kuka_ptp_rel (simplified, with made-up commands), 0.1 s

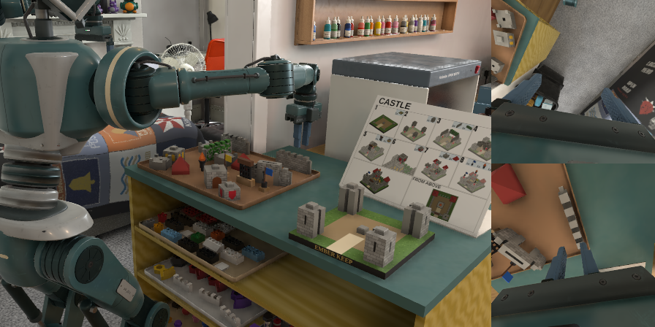R joints 97 57 -105 62 -81 83 -59, 537 -468 905, 1 2 -100, 89 -45 0, 26. L joints 127 42 -110 88 -64 97 -137, 478 233 1102, 0 0 -100, 0 100 0, 110. Torso joints 350. Base. Camera -820 -830 1322, 88 35 -33, 38 -93 2

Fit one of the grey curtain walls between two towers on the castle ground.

R: PTP_REL {A1 -0.93, A2 -1.58, A3 -0.02, A4 -1.09, A5 -0.19, A6 -0.74, A7 -0.91}
L: PTP_REL {A1 0.03, A2 -0.02, A3 0.01, A4 0.04, A5 0.01, A6 0.01, A7 0.06}
